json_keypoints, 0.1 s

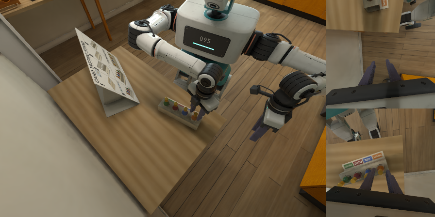R 389 101 102, 0 0 -100, 48 88 0, 40. L 377 348 140, 14 10 -99, -99 3 -13, 40. Base. Camera 744 135 718, -43 -26 -87, -50 87 -1
{"right": {"points": [389.3, 100.8, 221.8, 374.8, 74.7, 101.7, 403.5, 127.2, 101.8]}, "left": {"points": [360.9, 335.5, 258.2, 347.7, 348.5, 135.9, 406.9, 346.8, 143.9]}, "base": [0.0, 0.0, 0.000]}

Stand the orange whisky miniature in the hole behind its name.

{"right": {"points": [387.3, 98.8, 250.8, 372.7, 72.8, 130.7, 401.5, 125.3, 130.8]}, "left": {"points": [360.9, 335.5, 258.2, 347.7, 348.4, 136.0, 406.9, 346.7, 144.0]}}
